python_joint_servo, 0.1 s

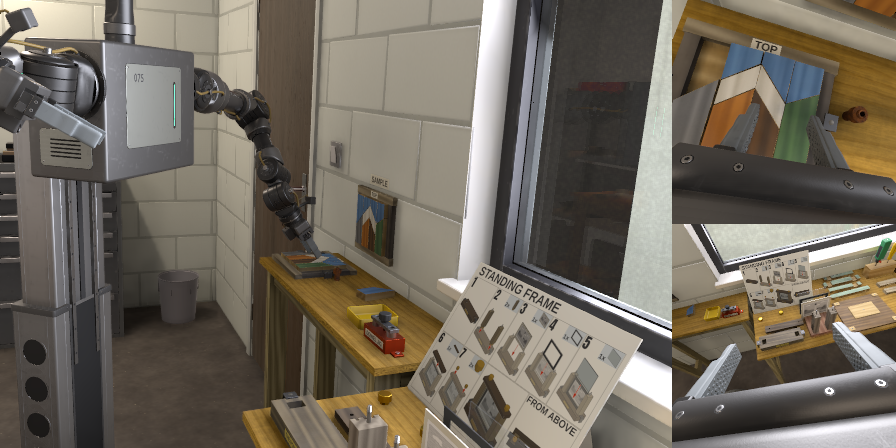R joints 80 123 -67 127 -35 29 -96, 349 -509 481, 75 44 -50, 54 -84 7, 110. L joints -5 85 -53 116 -5 -52 -56, 322 577 63, 43 36 -83, 64 -77 0, 57. Torso joints 911. Base. Camera 871 -1220 558, -25 94 -21, 96 27 5
right.servo_j([1.394, 2.145, -1.172, 2.217, -0.616, 0.510, -1.671])
right.gripper.move(0.110)
left.servo_j([-0.093, 1.476, -0.919, 2.033, -0.083, -0.907, -0.978])
left.gripper.move(0.057)
torso.move(0.911)
base.move(0.000, 0.000, 0.000)

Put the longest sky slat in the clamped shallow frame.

right.servo_j([1.392, 2.143, -1.167, 2.215, -0.618, 0.511, -1.668])
left.servo_j([0.172, 1.360, -0.862, 2.005, -0.685, -0.877, -0.650])
torso.move(0.910)
